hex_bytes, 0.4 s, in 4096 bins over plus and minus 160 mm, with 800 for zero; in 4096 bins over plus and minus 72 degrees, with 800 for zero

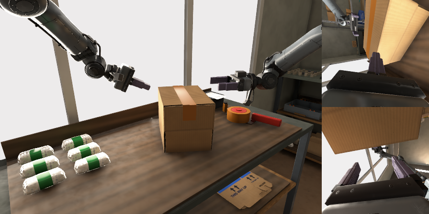R 222 224 856, -100 0 -9, 9 0 -100, 92. L -64 225 842, 86 45 24, -45 89 -4, 0. Base. Camera 1325, -1 35 94, 100 3 0

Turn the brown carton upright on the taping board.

9707FF80280080080004381E9468A5800800800FFF800800800
